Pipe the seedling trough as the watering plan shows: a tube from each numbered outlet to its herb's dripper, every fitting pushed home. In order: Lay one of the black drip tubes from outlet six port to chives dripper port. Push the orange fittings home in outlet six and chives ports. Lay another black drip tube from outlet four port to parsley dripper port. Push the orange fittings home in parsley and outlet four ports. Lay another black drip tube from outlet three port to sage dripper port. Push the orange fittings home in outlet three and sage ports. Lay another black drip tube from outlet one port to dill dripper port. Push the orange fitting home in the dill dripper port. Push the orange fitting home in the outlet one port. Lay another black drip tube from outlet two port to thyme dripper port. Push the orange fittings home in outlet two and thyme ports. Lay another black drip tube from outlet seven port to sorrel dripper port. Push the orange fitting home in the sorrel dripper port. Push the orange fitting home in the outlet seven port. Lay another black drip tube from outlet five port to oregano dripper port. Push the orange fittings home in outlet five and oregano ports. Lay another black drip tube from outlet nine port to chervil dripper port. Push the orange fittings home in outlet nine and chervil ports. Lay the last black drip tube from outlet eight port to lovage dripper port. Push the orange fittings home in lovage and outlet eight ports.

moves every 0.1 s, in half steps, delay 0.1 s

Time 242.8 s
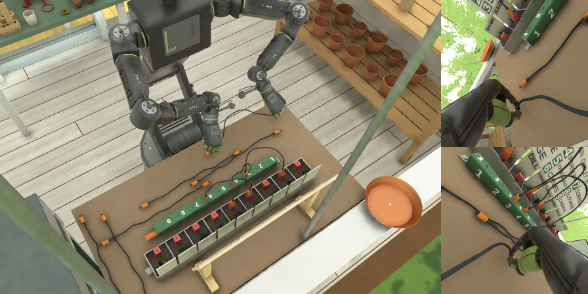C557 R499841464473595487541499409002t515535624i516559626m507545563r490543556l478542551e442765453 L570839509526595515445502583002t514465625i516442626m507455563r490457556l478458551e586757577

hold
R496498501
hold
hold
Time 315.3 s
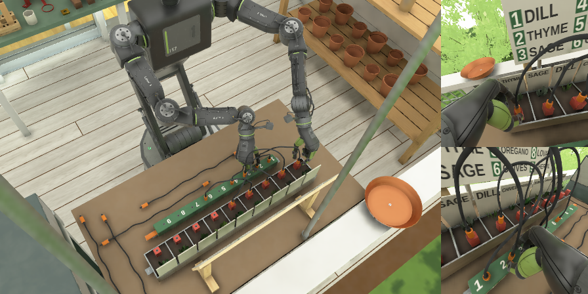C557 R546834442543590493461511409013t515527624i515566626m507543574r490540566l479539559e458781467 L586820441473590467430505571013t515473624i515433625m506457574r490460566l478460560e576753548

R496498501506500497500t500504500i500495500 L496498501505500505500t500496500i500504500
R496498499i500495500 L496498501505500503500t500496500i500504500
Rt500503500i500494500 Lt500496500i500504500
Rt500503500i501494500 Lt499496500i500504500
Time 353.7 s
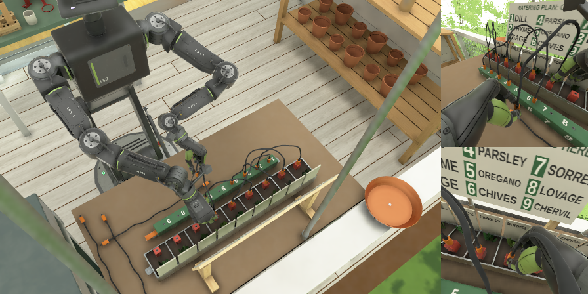C557 R503823387533592522544506410004t515533625i516559626m507544574r490540566l479539560e403768424 L485821427501579439400501499001t514463624i516440627m506455563r490457556l478458551e512776510

R496500503t505536481i508465479r500500497l501500497
R496502503t506539478i508463477m500500497 Lt502485495i502517494
R496502503t506539479i507463477m500500497r500500497l501501497
R496504503m500500497r500500497
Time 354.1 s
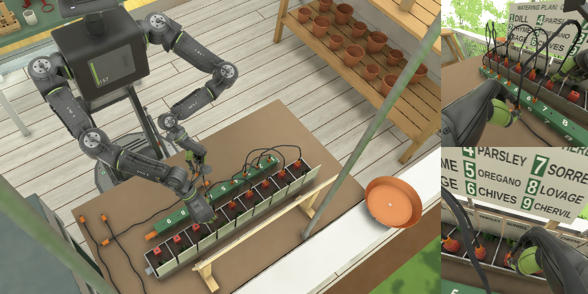C557 R503823386534592522544506410000t515535624i516557625m507544571r490540563l479539557e403768424 L485821427501579439400501499001t514463624i516441627m506455563r490457556l478458551e512776510

R497508505494500499500m500500497l500500498
R496510509489500498500m500500497r500500497l500500498e488502492
R495510507493500497500e491500494
Rm500500497r500501497l500501498
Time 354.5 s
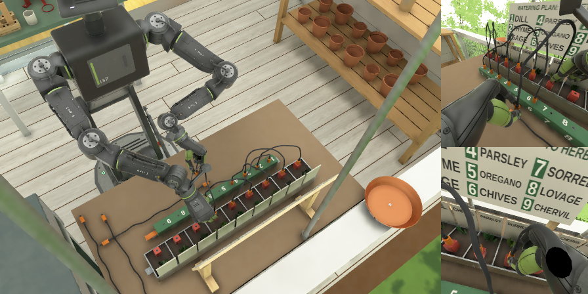C557 R503823387535592517544500410000t515536624i516557625m507544567r490540560l479540554e401768422 L485821427501579439400501499001t514464624i516441627m506455563r490457556l478458551e512776510

hold
Rm500500497l500501498
R497512505m500501498r500501499
R497524505 Lt503485494
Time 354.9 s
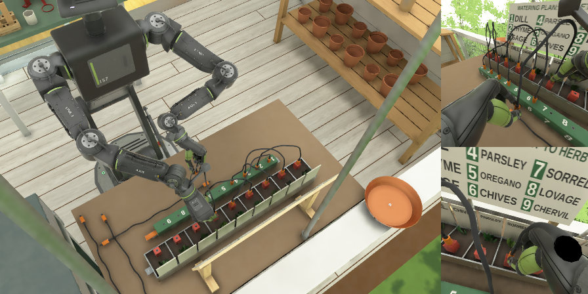C557 R503823387536592517544500410000t515536624i516557625m507544564r490541557l478541552e401768422 L485821427501579439400501499001t514464624i516441627m506455563r490457556l478458551e512776510

R495534505
R495534505r499501499l500501499
hold
hold
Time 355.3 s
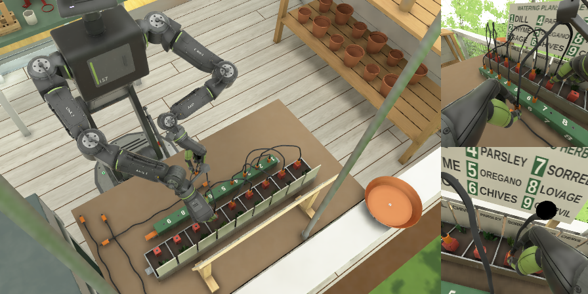C557 R503825387536592517544499410000t516536623i516557625m507545563r490542556l478542551e402769423 L485821427501579439400501499001t515464624i516441627m506455563r490457556l478458551e512776510

hold
hold
hold
hold
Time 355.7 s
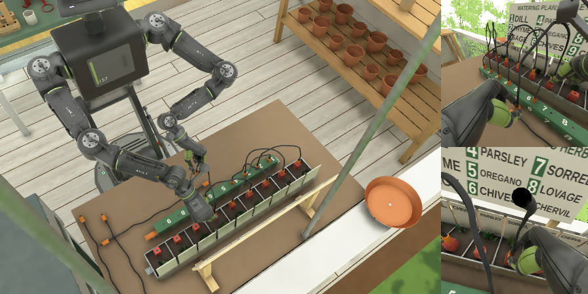C557 R503825387536592517544499410000t516536623i516557625m507545563r490542556l478542551e402769423 L485821427501579439400501499001t515464624i516441627m506455563r490457556l478458551e512776510

R494512503500500502500t504531485i506469483r500501500
R494502501500500500500t501512496i502487495
R494500501t500499500i500501500r500499500
Rt500497500i500503500r500499500
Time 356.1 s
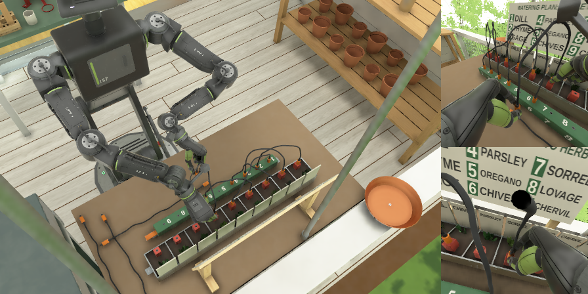C557 R503825387537591517544499410001t515535624i516558625m507545563r490543556l478542551e400769422 L485822427501579439400501499001t515464624i516441627m506455563r490457556l478458551e512776510

Rt500496500i499505500
R494498501t500493500i499507500m500500503r500499502l500499501
R485492497m500499507r500499506l501498505
R474486491502500498500t500497501m500499504r500499505l500498504
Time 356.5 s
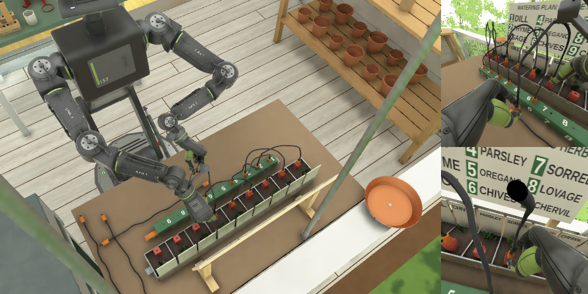C557 R502826387536592517544499410008t515531624i516563625m507545564r490542556l478542551e400769422 L485821427501579439400501499001t515464624i516441627m506455563r490457556l478458551e512776510

R458480481504500489500i500501500m499498505l501498506
R443476476509500480500m499499504r500500502
R422474476512500477500m500499504r500500502l501499504e398508454
R409474480514502477500m500500502r500500502e385510460
